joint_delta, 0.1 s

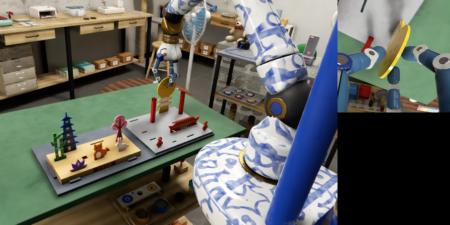R joints 3 36 -6 86 4 58 -10, 576 -60 940, -1 0 -100, 100 1 -1, 24, tips 0 -20 146, 17 10 146, -17 10 146. Torso joints 525. Base. Camera -202 575 1334, 67 -57 -47, -61 -79 9

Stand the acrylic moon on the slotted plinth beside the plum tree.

R500499500500500499500498t500502500i499499500m502499500 B500500500
